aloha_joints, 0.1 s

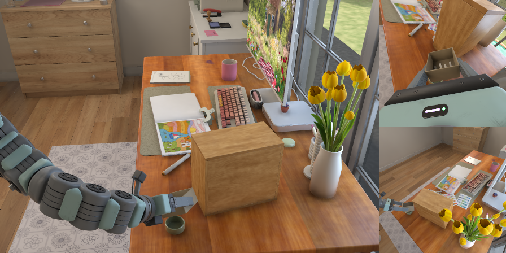R joints 23 6 -9 18 40 -31 53, 618 193 92, 20 81 -55, 88 10 46, 79. Torso joints 401. Base. Camera 965 -539 838, -33 79 -52, 93 37 -1
[0.409, 0.099, -0.152, 0.307, 0.697, -0.537, 0.921, 0.72, 0.401, 0.000, 0.000, 0.000]

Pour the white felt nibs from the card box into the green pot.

[0.374, 0.096, -0.134, 0.324, 0.701, -0.518, 0.792, 0.71, 0.401, 0.000, 0.000, 0.000]
